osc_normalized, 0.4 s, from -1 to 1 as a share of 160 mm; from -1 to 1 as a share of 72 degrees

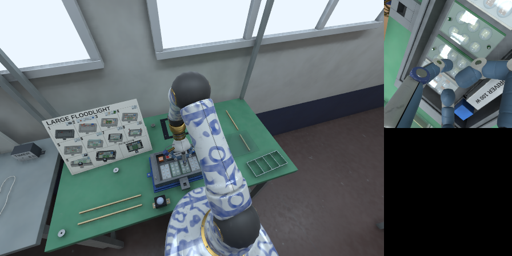R 398 51 859, -42 0 -91, 91 -1 -42, 9, tips 0 0 146, 16 10 108, -16 9 108. Base. Camera 13 129 1606, 61 -19 -77, -29 -96 0

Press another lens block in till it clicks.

[-0.001, -0.002, -0.054, 0.000, 0.000, 0.000, 0.87, 0.000, 0.000, 0.000, 0.000, 0.000, 0.000, 0.000, 0.000, 0.000, 0.000, 0.000, 0.000]
